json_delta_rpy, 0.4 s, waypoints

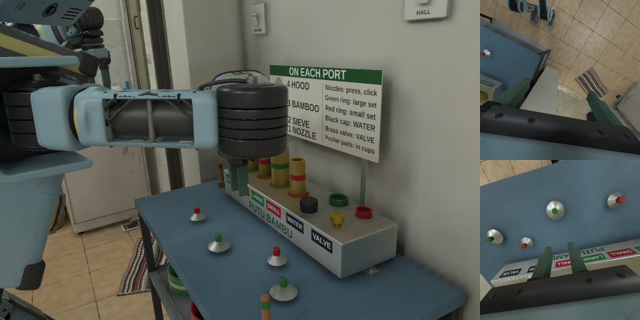R 425 -276 140, 1 -1 -100, 25 97 -1, 30. L 362 300 347, 0 1 -100, 0 100 1, 110. Base. Camera -90 -898 463, 61 73 -30, 75 -66 -7

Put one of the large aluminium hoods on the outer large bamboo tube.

{"right": {"position": {"x": -62.1, "y": 16.4, "z": -63.6}, "rotation": {"roll": 0.2, "pitch": 0.3, "yaw": 0.0}}, "left": {"position": {"x": 0.3, "y": 0.1, "z": -0.4}}, "base": {"forward": -0.1, "left": -0.1, "turn_left": 0.0}}
